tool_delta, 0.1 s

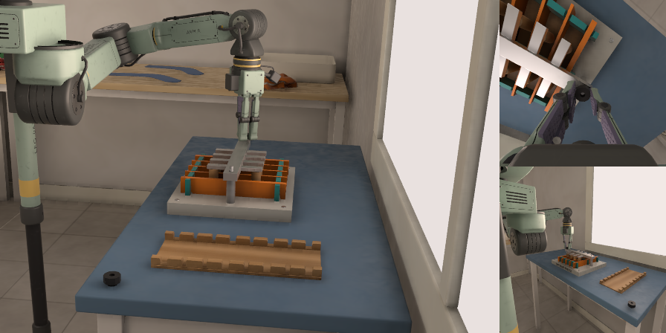R 1 354 1463, 0 100 0, -43 0 90, 24. Base. Camera 468, 1 29 96, 100 -4 0

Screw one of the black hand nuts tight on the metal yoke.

R500500500500500500513 B500500500
